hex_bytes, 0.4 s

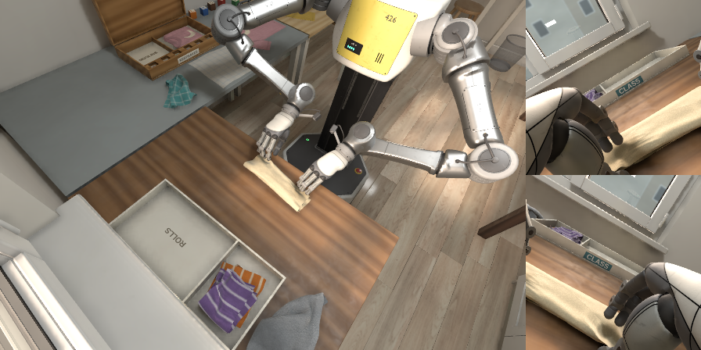R 77 733 585, -18 91 -36, -66 -38 -65, 33, tips 15 26 134, 25 75 135, 6 75 135, -11 76 131. L 190 733 465, -37 91 -16, 66 38 65, 30, tips 15 -27 134, 25 -74 135, 7 -74 135, -11 -74 131. Base. Camera 774, 5 83 56, 100 -6 0

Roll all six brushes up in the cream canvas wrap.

8A08C17969A68EC84895B7F77DA80080083180080082A8008008308018B472579F6658F27BF94D7F883E8018007C38008007C38008007C2800800800800
